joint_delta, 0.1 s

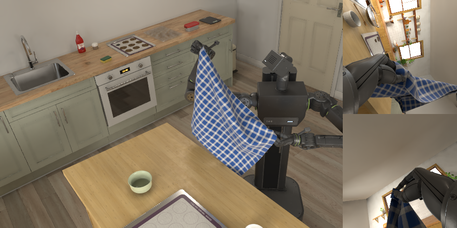R joints 24 96 59 110 61 -59 90, 275 -425 1565, 94 30 17, 11 -73 67, 0, tips 13 33 103, 14 46 104, 5 38 53, -8 36 47, -18 35 43. L joints 75 37 -77 119 119 6 78, 433 -91 1183, -34 -82 46, -86 48 21, 0, tips 13 -35 105, 15 -44 106, 5 -38 53, -9 -36 47, -18 -35 43. Torso joints 672. Camera 1780 -265 2217, -81 -19 -56, -16 98 -10

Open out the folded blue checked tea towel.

R562407544520555441351500t501508497i501492497m500500500r500500500l500500500 L583491501445552403543501t502481492i502518492m500500500r500500500l500500500
